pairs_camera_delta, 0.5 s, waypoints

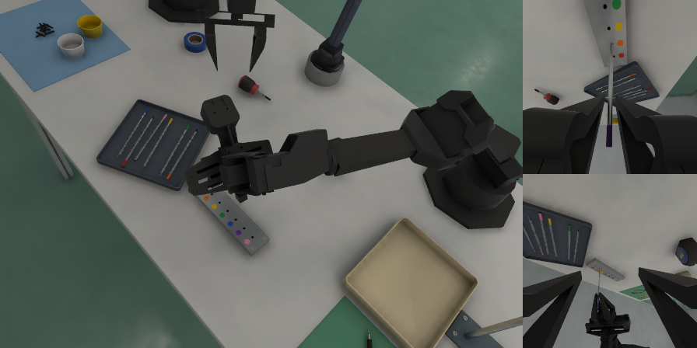R -56 -223 779, -6 92 38, 99 -1 17, 66. L -88 -17 696, -43 -8 90, -85 36 -38, 13. Camera 713, 14 -53 -84

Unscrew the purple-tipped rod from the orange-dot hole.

R: position x=+0 y=+0 z=+0 rotation rx=+0.0 ry=-0.1 rz=+0.0 | L: position x=+2 y=+1 z=+0 rotation rx=+0.3 ry=+1.1 rz=+1.6 grip=-6
